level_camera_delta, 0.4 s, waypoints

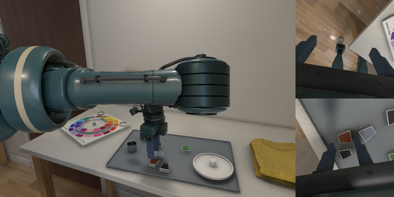R 13 391 581, 0 100 0, 41 0 91, 39. L -614 229 836, 0 100 0, 100 0 3, 110. Base. Camera 450, -1 32 95, 100 2 0

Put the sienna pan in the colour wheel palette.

R500538499499500500500 B500500500
